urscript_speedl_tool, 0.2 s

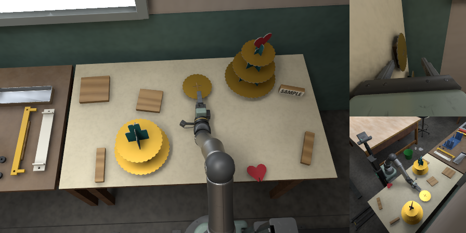R 77 1261 715, -4 14 99, 0 -99 14, 74. Base. Camera 1314, -3 90 44, 100 3 0

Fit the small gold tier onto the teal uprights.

speedl(in_tool([0.000, 0.006, 0.084, 0.00, 0.00, 0.00]), a=5)
rq_move(83)
set_base([0.000, 0.000, 0.00])
